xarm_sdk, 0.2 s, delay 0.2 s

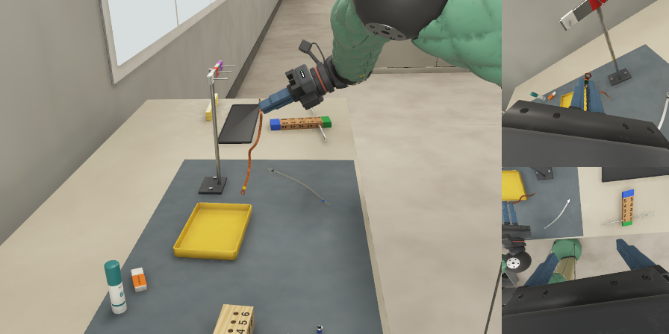R 569 -474 471, 0 0 -100, 0 -100 0, 110. L 700 -209 241, 90 -8 -42, -36 -69 -63, 6. Camera 767 906 590, -2 -91 -41, -100 4 -4
right.set_servo_cartesian([569.4, -473.9, 471.4, -179.9, 0.1, 0.0])
right.set_gripper_position(850)
left.set_servo_cartesian([699.8, -208.9, 240.7, -123.9, -40.5, -71.7])
left.set_gripper_position(50)

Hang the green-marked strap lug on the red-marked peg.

right.set_servo_cartesian([569.6, -473.9, 471.1, -180.0, 0.1, 0.0])
left.set_servo_cartesian([721.4, -276.9, 269.1, -130.5, -76.8, -58.4])
left.set_gripper_position(3)
